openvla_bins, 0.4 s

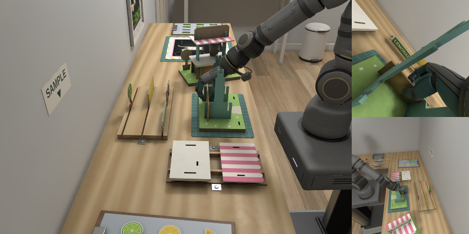R 104 -63 1016, -5 79 62, -100 -7 2, 12, tips 13 27 104, 18 51 105, 4 52 105. Base. Camera 1385, -1 -84 -55

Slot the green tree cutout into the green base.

120 107 114 124 128 129 63 128 125 128 128 131 128 127 131 128 128 128 128
